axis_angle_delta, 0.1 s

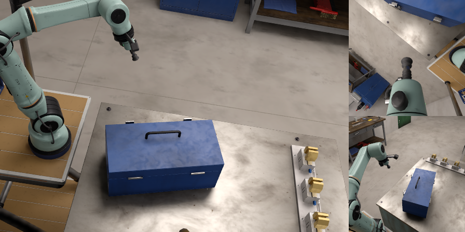R 583 25 360, 40 -1 -92, -64 -72 -27, 40. Camera 697 -1018 1326, 4 64 -77, 99 10 13

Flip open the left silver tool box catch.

position: 3.5 -0.9 -1.9; rotation: -0.37 -0.21 0.91 1.1
